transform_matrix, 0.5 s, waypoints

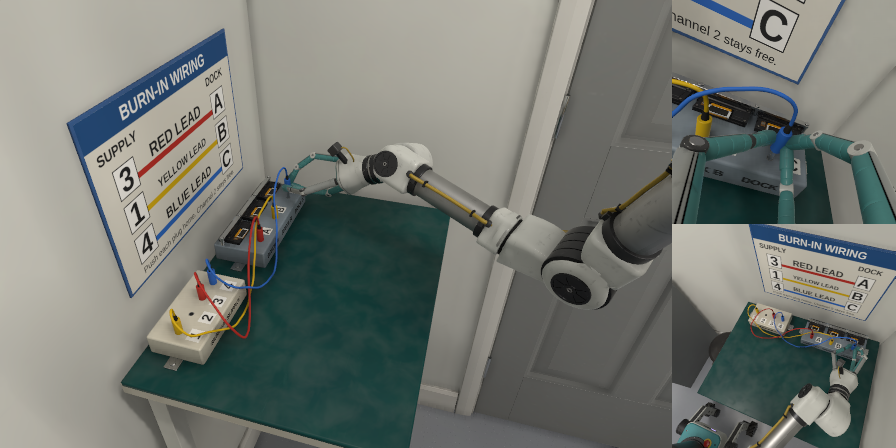R 679 -577 74, 91 -12 -40, -16 -98 -7, 7, tips 0 -15 199, 5 5 197, -4 6 197. Base. Camera 319 288 669, 22 -76 -60, -96 -28 0
matrix: 0.387 -0.163 0.908 0.679 -0.125 -0.984 -0.124 -0.577 0.914 -0.066 -0.401 0.074; gripper: 0.007; thumb: 0.000 -0.015 0.199; index: 0.005 0.005 0.197; middle: -0.004 0.006 0.197
base: 0.000 0.000 0.000

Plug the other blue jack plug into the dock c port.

matrix: 0.666 -0.180 0.724 0.681 -0.159 -0.982 -0.098 -0.577 0.729 -0.049 -0.683 0.070; gripper: 0.000; thumb: 0.000 -0.004 0.196; index: 0.001 -0.004 0.195; middle: 0.001 -0.001 0.194
